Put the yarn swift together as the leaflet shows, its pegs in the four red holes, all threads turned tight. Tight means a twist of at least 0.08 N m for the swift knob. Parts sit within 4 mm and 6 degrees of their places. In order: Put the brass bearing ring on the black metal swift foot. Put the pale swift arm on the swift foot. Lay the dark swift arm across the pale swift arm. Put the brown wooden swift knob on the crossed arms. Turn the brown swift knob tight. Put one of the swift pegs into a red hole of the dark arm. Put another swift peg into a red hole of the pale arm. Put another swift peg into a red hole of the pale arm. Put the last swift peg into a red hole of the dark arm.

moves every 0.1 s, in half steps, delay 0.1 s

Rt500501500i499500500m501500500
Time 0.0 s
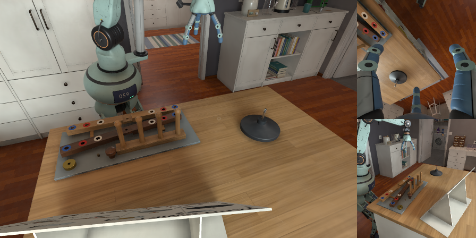C539 R522559456500600500577500563142t500418647i571541647m429541647e442484487

Rt500512500i490494500m510494500
R500496500
Rt500511499i491495499m509495499
Rt500507499i491495499m509495499
Rt500506500i490495500m510495500
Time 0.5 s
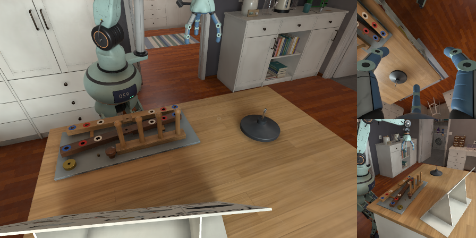C539 R522559456500600500578500563124t500430647i561535647m439535647e442484487

Rt500505500i490494500m510494500
Rt500506500i489494500m511494500
Rt500507500i490494500m510494500
Rt500508500i490494500m510494500 B502502498
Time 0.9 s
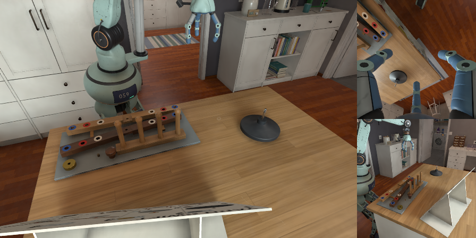C539 R522559456500600500578500563101t500438647i549529647m451528647e442484487

Rt500508500i490494500m510494500 B506506494
Rt500508500i490494500m510494500 B512512488
Rt500509500i490494500m510494500 B517518483
Rt500510500i496497500m504497500 B521522478
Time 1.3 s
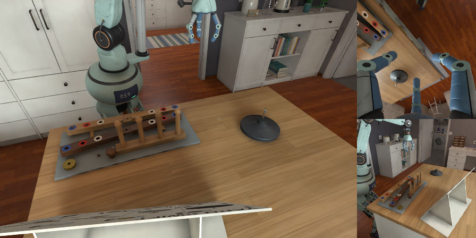C539 R524558454500600500579500562076t500447646i537522647m463522647e445484486

Rt500512500i496498500m504498500 B526526474
Rt500512500i498499500m502499500 B529529471
Rt500505499i490494497m510494497 B533532468
Rt500502500i499499500m501499500 B534533466
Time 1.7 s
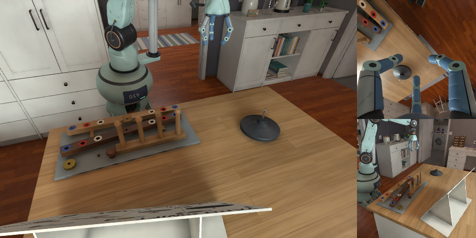C539 R538559443500600500584500555057t500462647i531518647m469518647e464484481

Rt500508498i490494497m510494497 B535535464
Rt500501500i504502501m496502501 B536536463
Rt500501501 B536535464
Rt500498501 B535534466
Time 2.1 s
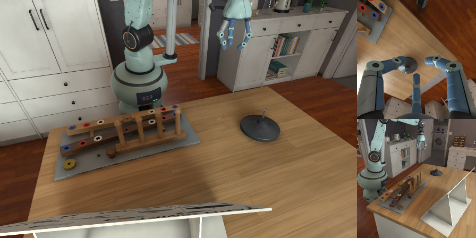C539 R550558430500600500589500546044t500467645i525514645m475514645e478484476

B533532467
B529529470
B526526474
B521521479
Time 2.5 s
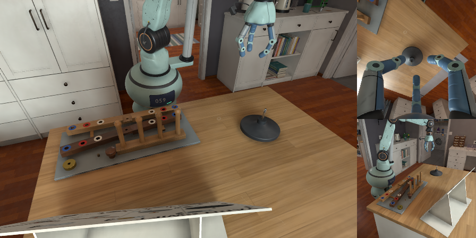C539 R563559414500600500593500537053t500465646i530517646m470517646e495484467

B517517483
B512513487
B507507493
hold
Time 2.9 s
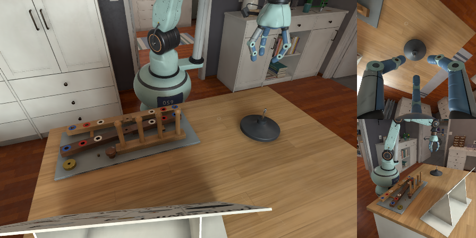C539 R569559405500600500595500532054t500465646i530517646m470517646e504484462

hold
hold
hold
hold
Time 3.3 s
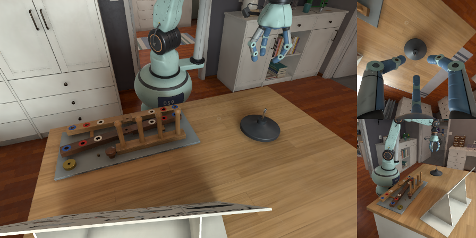C539 R569559404500600500595500532054t500465646i530517646m470517646e505484461

hold
hold
R473500490500502500500
R445500480500504500500
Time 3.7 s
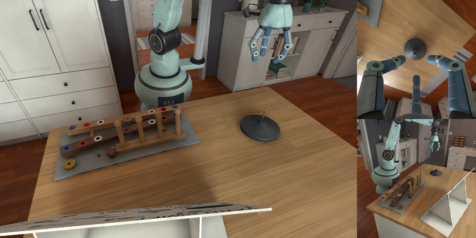C539 R569559404500600500595500532054t500465646i530517646m470517646e505484461

R420498470500508500500
R403500465500510500500
R399500463500508500500
R398500462499508501500
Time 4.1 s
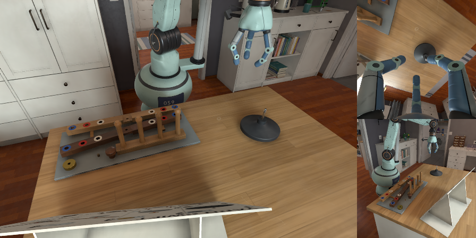C539 R548559396501600500597499526054t500465646i530517646m470517646e497481465

R395500462500510503500
R395498462500510503500
R395500462499508501500
R395500462499508501500
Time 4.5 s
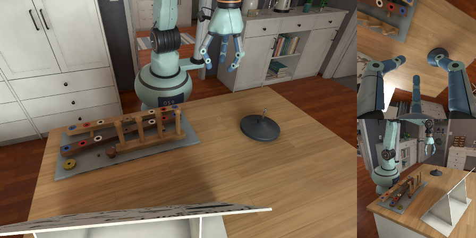C539 R528559389501600500598499520054t500465646i530517646m470517646e493481466

R398500462500510503500
R396500460500510503500
R396500460499510501500
R396500463499510501500
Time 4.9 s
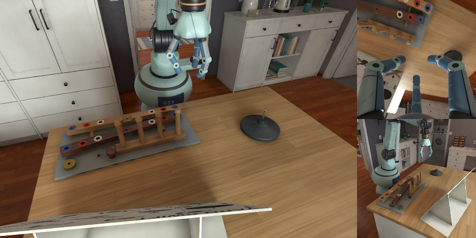C539 R506559381501600500599499513054t500465646i530517646m470517646e491481465

R396500463500508503500
R395500459500508503500
R396502460500510500500
R398504462499510501500
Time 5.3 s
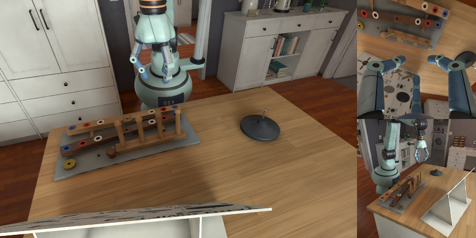C539 R481559371501600500600499505054t500465646i530517646m470517646e487483456

R395510462500510503500
R398518462500510503500
R402534463499510501500
R410548466499508501500
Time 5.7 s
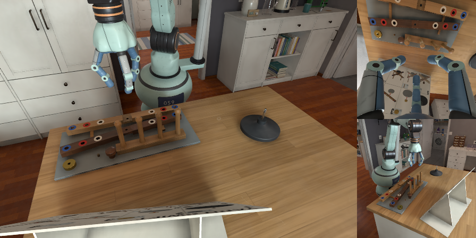C539 R461561364501600500600499499054t500465646i530517646m470517646e482487448

R416560469499508501500
R418570470499510501500
R420574470499510501500
R425574471500508503500
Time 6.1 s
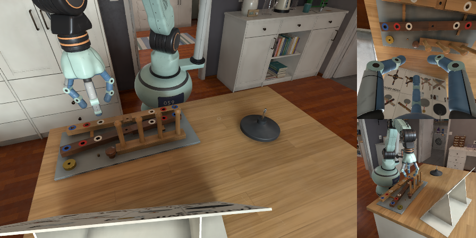C539 R443575357501600500600499492054t500465646i530517646m470517646e474494438

R425572471499508501500
R423574470499510501500
R425574471499510501500
R425572471499510501500
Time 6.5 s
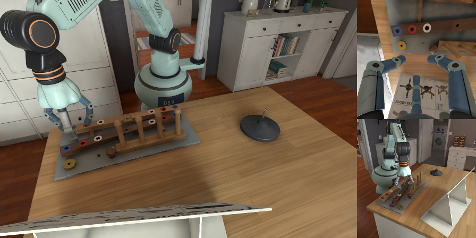C539 R426590351500600500599500485054t500465646i530517646m470517646e464504427

R437560475499508501500
R454546481
R476526490499502501500
hold
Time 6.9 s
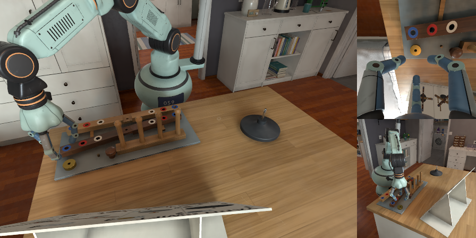C539 R414602346500600500598500481054t500465646i530517646m470517646e455516419

R500500500
hold
R500504500
R500524506
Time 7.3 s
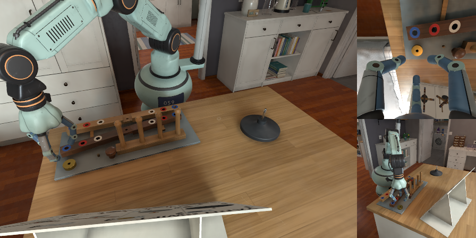C539 R413602346500600500598500481054t500465646i530517646m470517646e455517419

R500548511
R500562511500502500500
R500566508t500506500i495498500m505498500
R500560503t500501500i499500500m501500500
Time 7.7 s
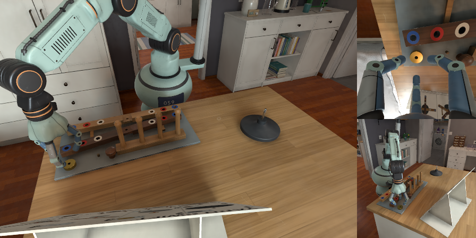C539 R413613348500600500598500480054t500465646i530517646m470517646e454518418

R500550500t500506498i492496498m508496498
R500530500t500505500i496498500m504498500
Rt500504501
Rt500502501i498499501m502499501
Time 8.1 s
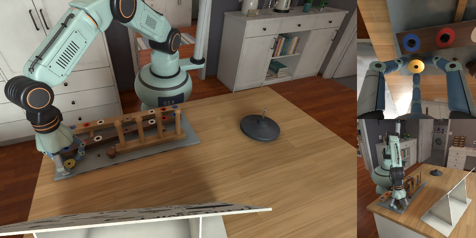C539 R413622348500600500598500480040t500472646i524514646m476514646e453522416

Rt500504501i497498501m503498501
Rt500505500i497498500m503498500
Ri496498500m504498500
Rt500503499i497498499m503498499
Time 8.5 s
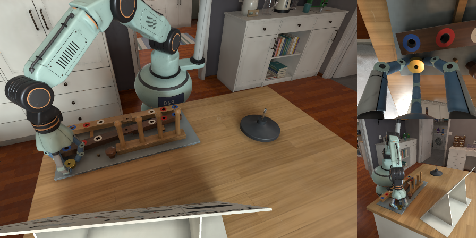C539 R413621348500600500598500480034t500476647i522513647m478513647e453522416

Rt500508496i490494495m510494495
Rt500514493i483490491m516490491
Rt500515493i482489491m518489491
hold
Ri484490492m516490492
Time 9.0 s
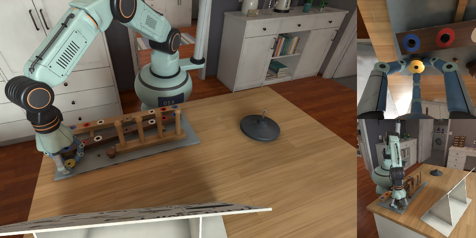C539 R413622348500600500598500480031t500477646i520512646m480512645e453522416

hold
hold
R500472500500498500500
R506444500500494500500
R527426501500492500500
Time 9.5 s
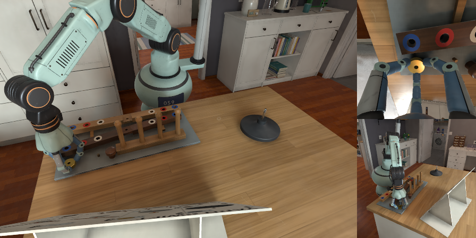C539 R413619348500600500598500480030t500477646i520512646m480512646e453521416

R554422499500492500500
R576432496500492500500
R592446497501490499500
R598450497501490499500
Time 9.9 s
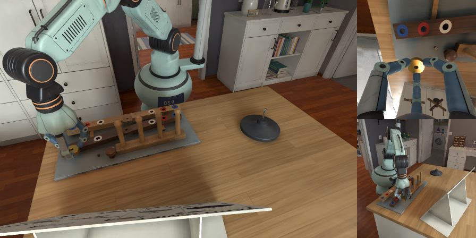C539 R426603348500600500599500487030t500477646i520512646m480512646e463509422

R599450496500492500500
R598452497500492500500
R598454497501490499500
R599456499501490499500
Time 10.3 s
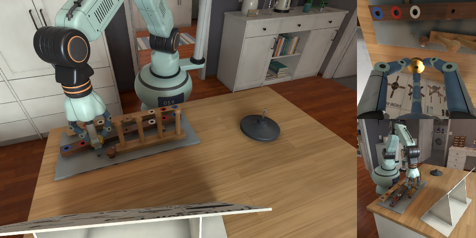C539 R445593348499600499600501493030t500477646i520512646m480512646e472503426

R602462504501490499500
R606470511501492499500
R605478516500492500500i484489492m516489492
R605488521500490500500
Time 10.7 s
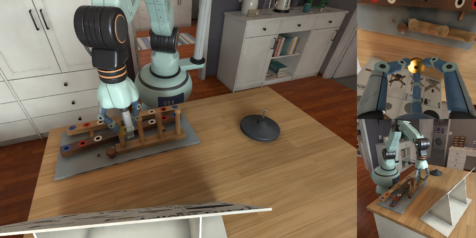C539 R467585349499600500600501500030t500477646i520512646m480512646e481498431

R605496527500490497500
R606498528500492497500
R605498527501492499500
R606498528501490499500
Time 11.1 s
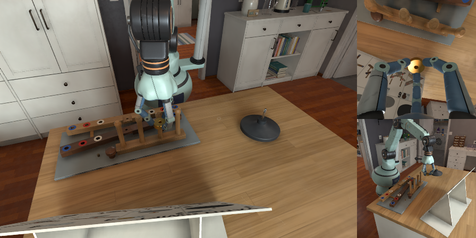C539 R490584354500600500600500507030t500477646i520512646m480512646e489494437

R604500528501490499500
R605500530500492500500
R605500530500492500500
R602500533500490497500
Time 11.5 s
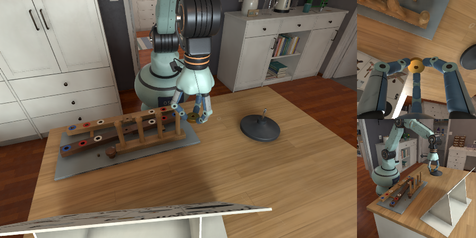C539 R513584361499600500599501514030t500477646i520512646m480512646e496492440

R601500537500490497500
R598500543501492499500
R598500548501492499500m515488492
R595502551501490499500
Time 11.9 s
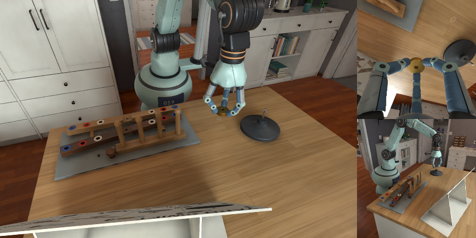C539 R535584369499600500598501520030t500477646i520512646m480512646e503492443

R595502554501490499500
R594502555500492500500
R594502555499492499500
R594502555500490497500
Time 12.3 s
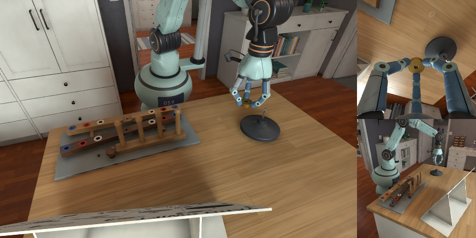C539 R555584380499600500596501527030t500477646i520512646m480511646e509492447

R588500553501492499500
R574500544501494499500
R556500532501494499500
R530502518
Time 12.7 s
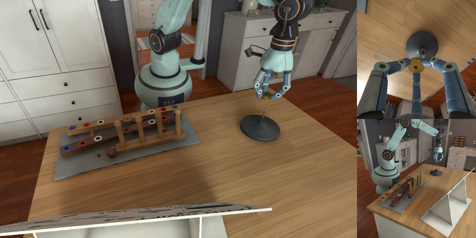C539 R574585392500600500595501532030t500477646i520512646m480511646e516493449

R510500507
hold
hold
hold
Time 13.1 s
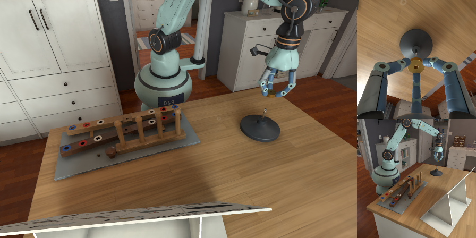C539 R578585394500600500594500534030t500477646i520512646m480511646e518494449

Ri485488492
R501510499499500501500
R504532499497500503500
R504546499497500503500
